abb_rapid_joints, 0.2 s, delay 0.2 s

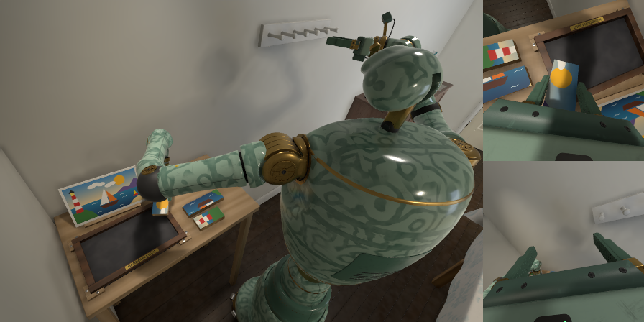R joints 87 32 -42 121 -134 66 25, 441 -1 626, 54 84 -7, 82 -55 -16, 110. L joints -4 72 -6 86 123 -137 50, 225 574 94, -52 -1 -85, 0 100 -1, 54. Torso joints 424. Camera -378 422 827, 73 -16 -66, -11 -99 11
T_ROB_R: MoveAbsJ [87.3,31.7,-41.9,121.0,-134.0,66.1,25.5], vmax, fine, tool0;
T_ROB_R: g_MoveTo 110.0;
T_ROB_L: MoveAbsJ [-4.2,71.9,-5.6,86.2,123.5,-137.0,49.8], vmax, fine, tool0;
T_ROB_L: g_MoveTo 53.6;
Set_torso [423.6];

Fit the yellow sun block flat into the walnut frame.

T_ROB_R: MoveAbsJ [87.0,31.8,-41.9,121.2,-134.1,66.0,25.5], vmax, fine, tool0;
T_ROB_L: MoveAbsJ [-4.6,69.6,-11.4,92.7,105.3,-141.9,29.8], vmax, fine, tool0;
T_ROB_L: g_MoveTo 43.7;
Set_torso [425.4];
